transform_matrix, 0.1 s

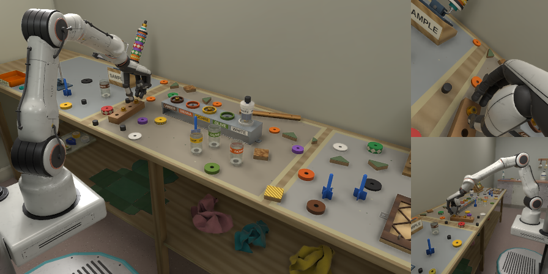R 638 330 867, 0 0 -100, 98 21 0, 27, tips 22 42 177, 34 91 178, 9 90 178, -14 57 94, -30 56 85. Base. Camera -230 -932 1518, 63 59 -50, 69 -73 1
matrix: -0.209 0.978 -0.004 0.638 0.978 0.209 0.002 0.330 0.003 -0.003 -1.000 0.867; gripper: 0.027; thumb: 0.022 0.042 0.177; index: 0.034 0.091 0.178; middle: 0.009 0.090 0.178; ring: -0.014 0.057 0.094; little: -0.030 0.056 0.085
base: 0.000 0.000 0.000

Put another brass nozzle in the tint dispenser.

matrix: -0.209 0.978 -0.002 0.638 0.978 0.209 0.002 0.330 0.003 -0.001 -1.000 0.856; ring: -0.014 0.058 0.094
